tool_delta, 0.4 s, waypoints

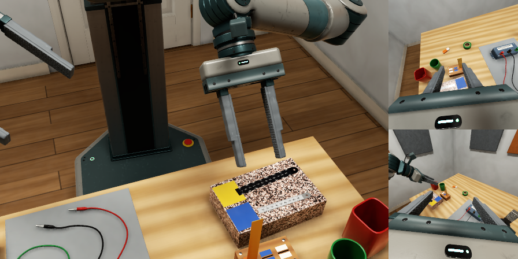R -227 384 482, 83 42 -37, -48 18 -86, 128. L 107 508 493, 21 71 -67, -97 7 -24, 56. Camera 740, 0 68 74, 100 0 0

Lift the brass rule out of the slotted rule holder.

R500500500500500500500 L502530557502490487500
